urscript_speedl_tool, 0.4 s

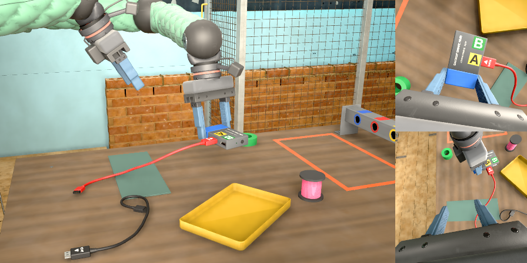R -143 195 956, 47 86 22, 43 -1 -90, 58. L 37 313 957, 13 97 -19, -82 0 -57, 60. Camera 403, 0 31 95, 100 0 0

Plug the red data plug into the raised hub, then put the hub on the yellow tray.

speedl(in_tool([-0.066, -0.008, -0.105, 0.00, -0.01, 0.02]), a=5) # right
rq_move(121) # right
speedl(in_tool([0.166, 0.103, 0.051, 0.05, 0.00, -0.24]), a=5) # left
rq_move(140) # left
